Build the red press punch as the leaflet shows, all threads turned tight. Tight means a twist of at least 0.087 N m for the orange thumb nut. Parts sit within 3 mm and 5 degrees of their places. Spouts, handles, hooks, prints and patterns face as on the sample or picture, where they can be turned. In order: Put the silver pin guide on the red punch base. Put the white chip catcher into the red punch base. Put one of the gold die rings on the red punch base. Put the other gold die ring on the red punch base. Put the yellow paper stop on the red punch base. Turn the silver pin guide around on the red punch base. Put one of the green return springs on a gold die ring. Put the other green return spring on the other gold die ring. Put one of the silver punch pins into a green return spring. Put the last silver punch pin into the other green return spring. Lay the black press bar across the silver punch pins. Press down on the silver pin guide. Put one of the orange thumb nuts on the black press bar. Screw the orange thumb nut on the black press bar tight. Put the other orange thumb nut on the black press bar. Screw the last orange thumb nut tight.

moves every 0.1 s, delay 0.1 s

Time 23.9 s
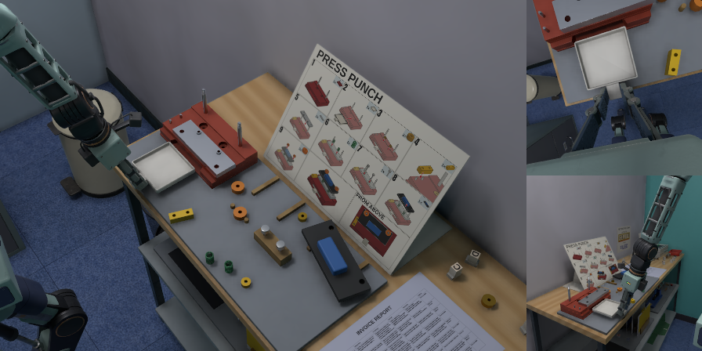C550 R430772474525595519562500421027e388626432

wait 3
R503502502
R506504504
R506505505
R505504504
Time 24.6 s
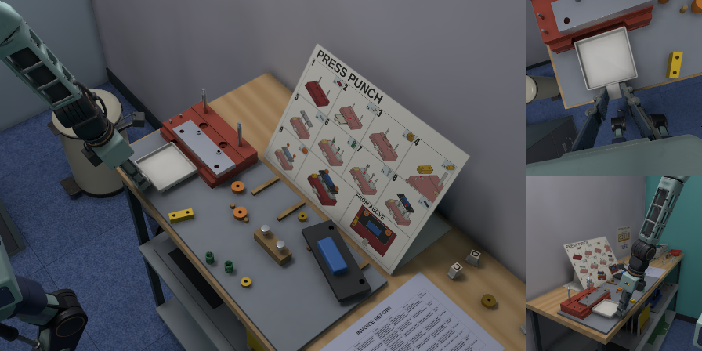C550 R432774476525595519562500421027e390628434

R505501504
R505500505
R507499506
R510499508
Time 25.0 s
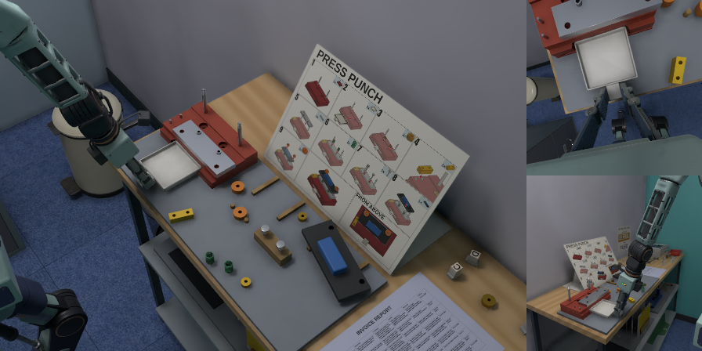C550 R434774478525595519562500421027e392629434

R516499512
R520500515
R522500517
R522500517
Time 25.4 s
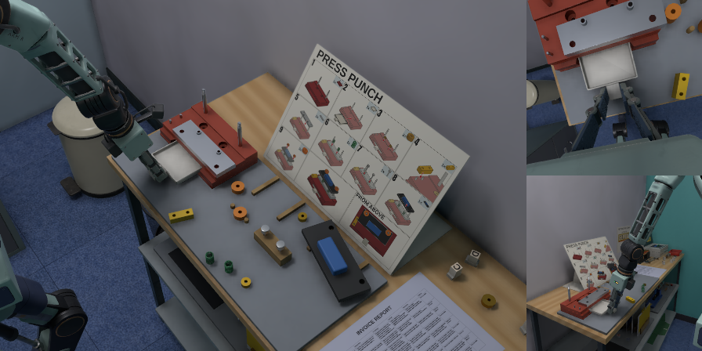C550 R442774484525595519562499421027e401632432

R522499518
R521499517
R517499513
R512499510
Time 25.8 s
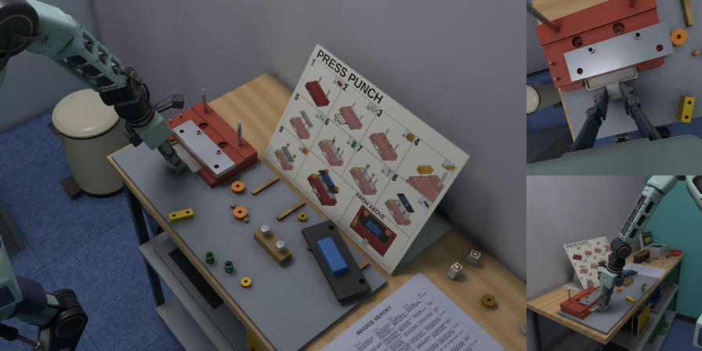C550 R451774491524595519562500421027e409637432

R509500507
R506500505
R503499503
R501499501
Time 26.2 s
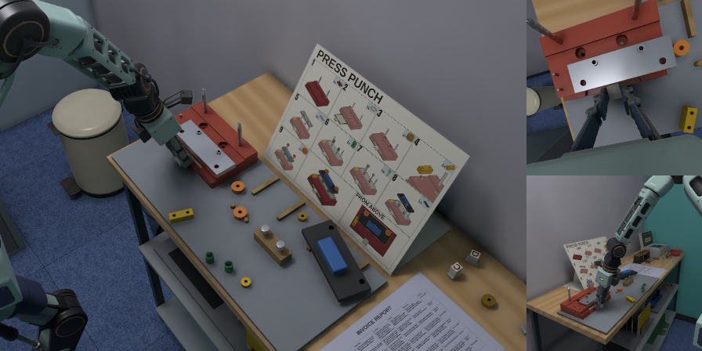C550 R454774493525595519562500421027e411638432

hold
hold
R500500500500500500510
R500500500500500500509
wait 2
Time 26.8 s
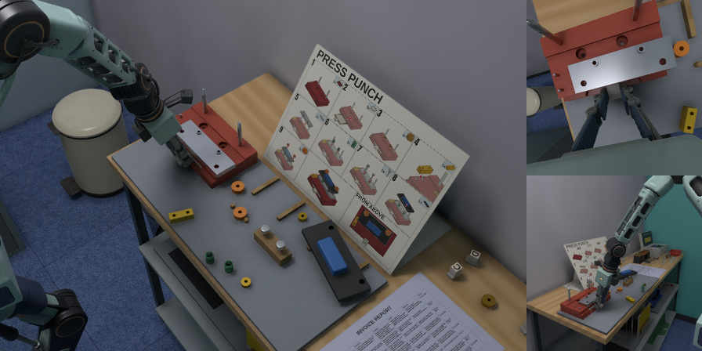C550 R454774493525595519562500421029e411638432

hold
R500500500
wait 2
R499491499
R500481497
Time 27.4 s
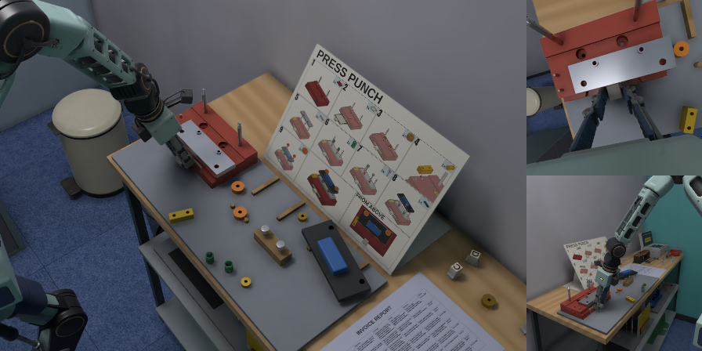C550 R454773493525595519562500421036e411637431

R506471492501504498500
R514467487503508496494
R526470481504513494500
R537477475505518491500
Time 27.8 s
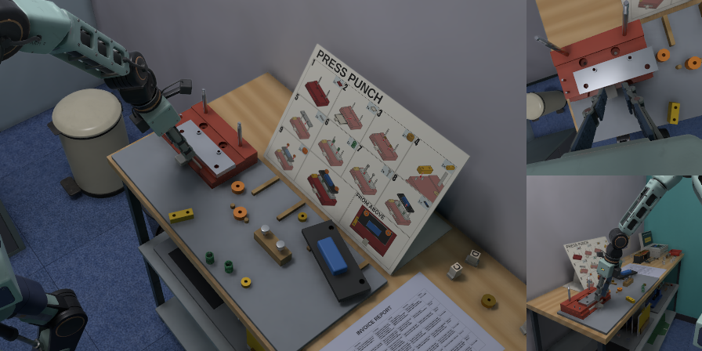C550 R458761489531593520555500416034e403631424

R544485473505520489500
R546490472505521488500
R548495472504522488500e488503532
R547498472502522488500e493509538
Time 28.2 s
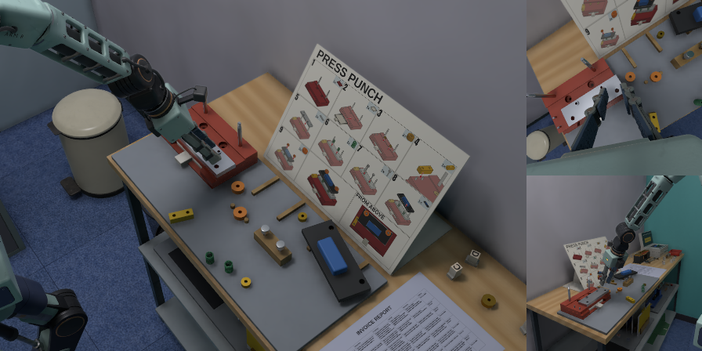C550 R477755476550586514527500404030e397630431

R549500472501522487500e501514537
R549502472500522486500e511519532
R549505473499521486500e519524529
R547509475499519487500
